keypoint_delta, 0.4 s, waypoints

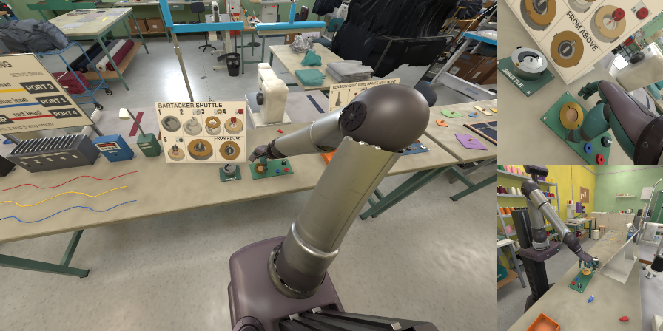R 58 621 514, 0 100 0, -41 0 91, 80, tips 15 -1 124, 24 94 126, 6 94 125, -10 40 66, -22 39 60. Camera 675, 0 78 63, 100 0 0

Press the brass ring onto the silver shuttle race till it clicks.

R503507501508499510491500491t500500500i500501500m500501500r500500500l500500501
